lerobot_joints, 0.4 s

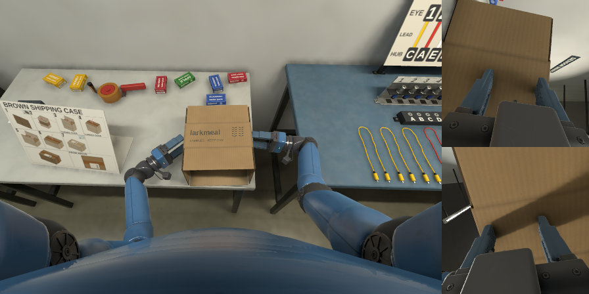R joints 19 21 45 86 -99 -24, 530 -138 908, 15 99 0, 0 0 -100, 67. L joints 21 -4 78 96 -70 -18, 514 160 908, 67 -74 0, 0 0 100, 65. Torso joints 732. Base. Head 0 61. Camera 95 -4 1639, 48 0 -88, 0 -100 0
{"right_j1.pos": 18.7, "right_j2.pos": 21.2, "right_j3.pos": 45.1, "right_j4.pos": 85.7, "right_j5.pos": -99.3, "right_j6.pos": -24.4, "right_grip.pos": 71, "left_j1.pos": 21.4, "left_j2.pos": -4.2, "left_j3.pos": 77.9, "left_j4.pos": 96.5, "left_j5.pos": -70.0, "left_j6.pos": -17.5, "left_grip.pos": 70, "t1.pos": 731.8, "forward.pos": 0.0, "left.pos": 0.0, "turn_left.pos": 0.0, "pan.pos": 0.0, "tilt.pos": 61.4}

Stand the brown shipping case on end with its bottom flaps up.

{"right_j1.pos": 17.8, "right_j2.pos": 20.5, "right_j3.pos": 45.9, "right_j4.pos": 86.1, "right_j5.pos": -98.5, "right_j6.pos": -23.9, "right_grip.pos": 71, "left_j1.pos": 20.4, "left_j2.pos": -4.3, "left_j3.pos": 78.0, "left_j4.pos": 96.3, "left_j5.pos": -69.7, "left_j6.pos": -17.4, "left_grip.pos": 70, "t1.pos": 731.8, "forward.pos": 0.1, "left.pos": 0.6, "turn_left.pos": 0.0, "pan.pos": 0.1, "tilt.pos": 61.3}
